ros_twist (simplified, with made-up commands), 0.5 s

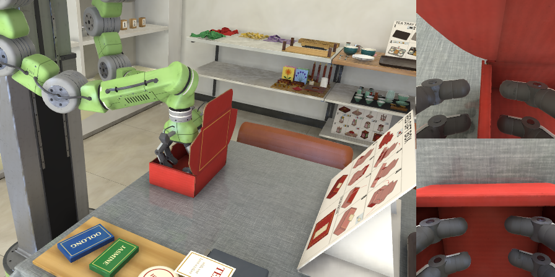R 498 -39 48, 5 0 -100, -100 -5 -5, 32, tips 19 -23 131, 18 25 133, -18 30 134, -18 -23 131. L 528 129 41, 72 5 -69, 6 -100 0, 25, tips 18 19 130, 18 -22 129, -18 -21 129, -18 19 129. Base. Camera 949 -790 551, -40 81 -42, 88 47 6

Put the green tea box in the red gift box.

right_twist: {linear: {x: -0.037, y: -0.157, z: 0.115}, angular: {x: 0.06, y: -0.19, z: -0.38}}
right_gripper: {position: 0.030}
right_thumb: {thumb_x: 0.000, thumb_y: 0.000, thumb_z: 0.000}
right_index: {index_x: 0.000, index_y: -0.002, index_z: -0.002}
right_middle: {middle_x: 0.000, middle_y: -0.013, middle_z: -0.006}
right_ring: {ring_x: 0.000, ring_y: 0.000, ring_z: -0.002}
left_twist: {linear: {x: -0.095, y: 0.106, z: 0.129}, angular: {x: -0.54, y: 0.38, z: 0.94}}
left_gripper: {position: 0.030}
left_thumb: {thumb_x: 0.000, thumb_y: 0.000, thumb_z: 0.000}
left_index: {index_x: 0.000, index_y: 0.001, index_z: 0.002}
left_middle: {middle_x: 0.000, middle_y: 0.002, middle_z: 0.001}
left_ring: {ring_x: 0.000, ring_y: 0.003, ring_z: 0.001}
cmd_vel: {linear: {x: 0.000, y: 0.000}, angular: {z: 0.000}}
